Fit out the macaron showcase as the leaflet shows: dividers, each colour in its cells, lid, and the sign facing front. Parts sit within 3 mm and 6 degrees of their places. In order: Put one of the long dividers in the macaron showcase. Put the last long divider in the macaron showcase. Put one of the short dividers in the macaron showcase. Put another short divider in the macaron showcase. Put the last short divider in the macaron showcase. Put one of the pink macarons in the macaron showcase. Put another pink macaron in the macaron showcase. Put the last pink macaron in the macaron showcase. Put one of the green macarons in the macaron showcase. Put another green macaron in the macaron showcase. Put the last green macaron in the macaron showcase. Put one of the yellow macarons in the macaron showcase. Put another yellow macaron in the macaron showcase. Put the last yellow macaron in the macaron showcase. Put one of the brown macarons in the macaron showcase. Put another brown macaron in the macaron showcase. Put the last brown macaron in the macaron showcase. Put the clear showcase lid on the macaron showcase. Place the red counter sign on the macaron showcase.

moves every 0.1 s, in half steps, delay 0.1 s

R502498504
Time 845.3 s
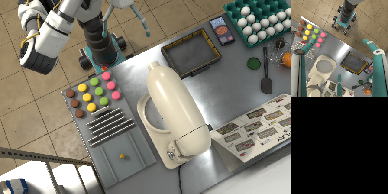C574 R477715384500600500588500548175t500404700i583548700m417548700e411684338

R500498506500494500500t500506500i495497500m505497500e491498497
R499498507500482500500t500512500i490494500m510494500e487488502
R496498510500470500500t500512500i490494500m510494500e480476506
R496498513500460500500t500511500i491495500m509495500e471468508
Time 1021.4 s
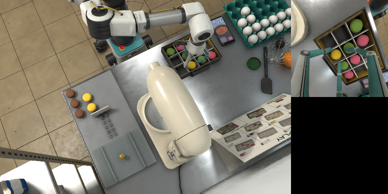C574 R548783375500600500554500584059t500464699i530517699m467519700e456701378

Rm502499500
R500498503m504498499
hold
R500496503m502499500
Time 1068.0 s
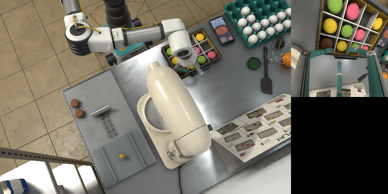C574 R550782364531595507593469520057t500465699i530517700m469517699e436709367

R500494503
R501490501
R501482501
R502478504
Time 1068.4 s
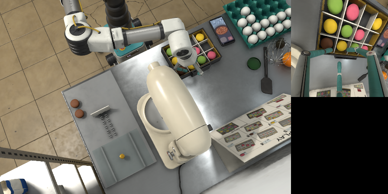C574 R550782364530595507593469520057t500465699i530517700m469517699e436708367

R500478506
R500482506
hold
hold
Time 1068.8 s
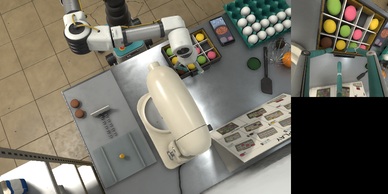C574 R550778365531595507593469520057t500465699i530517700m469517699e436707367

hold
R496494499496500504500
R491492495493500507500
R483492489488502513500
R474494484482502519500e517470513
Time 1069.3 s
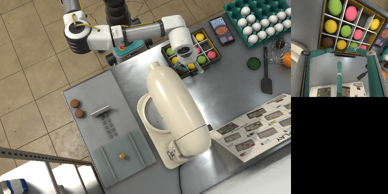C574 R549778364529596505593471520057t500465699i530517700m469517699e436706368

R470496480477502525500
R468496479473502529500
R468498479471504531500
R468498479471504531500
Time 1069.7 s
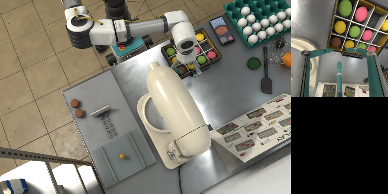C574 R543778359516599493597486522057t500465699i530517700m469517699e440700370

R465500479471504531500
R465498479473504529500
R471502481480504522500
R477506487486502515500e517492511
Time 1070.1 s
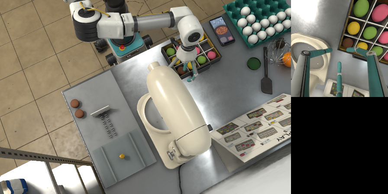C574 R536778354497597476598508520057t500465699i530517700m469517699e446696374

R486508492
R493508499
R499504501499500501500
R500502503
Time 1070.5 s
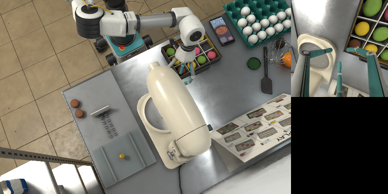C574 R532779351491595471597515519057t500465699i530517700m469517699e448695376

hold
hold
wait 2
R500504503
R500512503
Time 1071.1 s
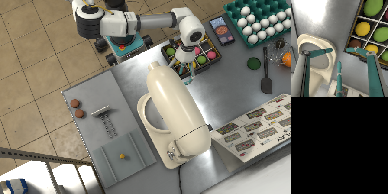C574 R532779351491595470597515518057t500465699i530517700m469517699e448695376

R500514503
R501512501
hold
R502502504
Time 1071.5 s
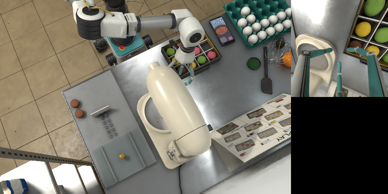C574 R532782351490595471597515519057t500465699i530517700m469517699e448696375

hold
R502500507
R503498508
hold
